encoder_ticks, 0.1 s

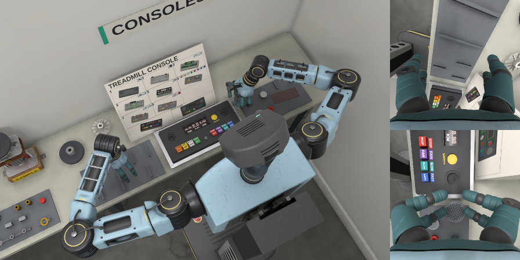R joints 68 67 -84 112 95 -64 40, 425 -192 98, 0 40 -92, 100 0 0, 20, tips 19 -18 109, 19 19 109, -19 22 111, -19 -22 111. L joints 69 87 -79 125 -97 83 55, 367 343 131, 0 0 -100, 96 28 0, 112, tips 19 66 131, 19 -66 131, -19 -66 131, -19 66 131. Torso joints 677. Base. Camera -118 263 1435, 34 -17 -92, -45 -89 0
2822,2806,1096,3322,3125,1319,2508,20,19,-18,109,19,19,109,-19,22,111,-19,-22,111,2829,3034,1153,3470,946,2988,2675,112,19,66,131,19,-66,131,-19,-66,131,-19,66,131,677,0,0,2048

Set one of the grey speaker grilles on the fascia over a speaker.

2858,2677,1062,3338,3060,1332,2668,21,19,-18,109,19,18,109,-19,6,99,-19,-6,99,2829,3036,1153,3471,947,2988,2675,112,19,66,131,19,-66,132,-19,-66,132,-19,65,132,676,0,0,2048
